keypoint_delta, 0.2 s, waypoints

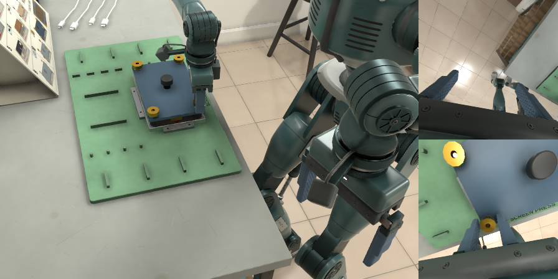R 2 777 925, 0 100 0, -13 0 99, 34. L 184 523 389, 0 100 0, -58 0 81, 110. Base. Camera 842, 2 70 72, 100 -3 0

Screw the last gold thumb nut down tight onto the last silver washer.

R500500500526500511474500489 L500500500
